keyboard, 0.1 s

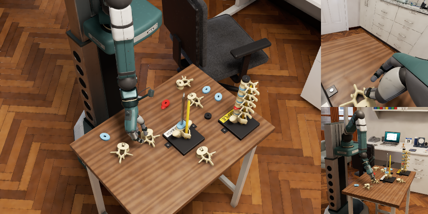R -64 1367 945, 46 89 -9, -41 11 -91, 9, tips 15 30 124, 15 64 125, 6 44 74. Base. Camera 2183, 0 78 63, 100 0 0

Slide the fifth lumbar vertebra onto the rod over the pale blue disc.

> a1 w4 k1 e3 l3
